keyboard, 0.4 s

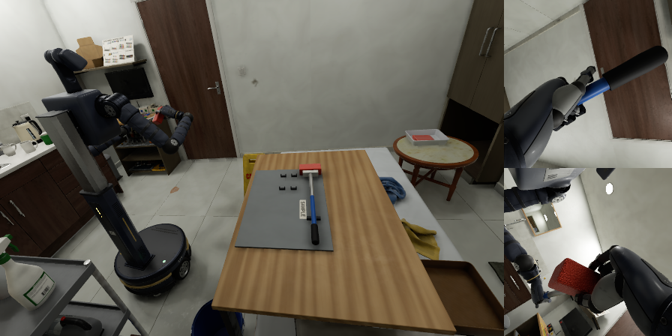R -708 428 1572, -78 27 56, -49 -83 -28, 24, tips 16 19 125, 15 71 125, 7 45 63, -10 43 56, -22 42 51. L -1010 491 1826, 3 -57 82, -50 -72 -49, 0, tips 65 -96 79, 22 -39 62, 5 -39 54, -12 -38 49, -28 -39 59. Base. Camera 1583, -7 51 86, 99 14 0

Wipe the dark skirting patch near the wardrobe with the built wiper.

R> s1 x15 B -9 -1 8.1
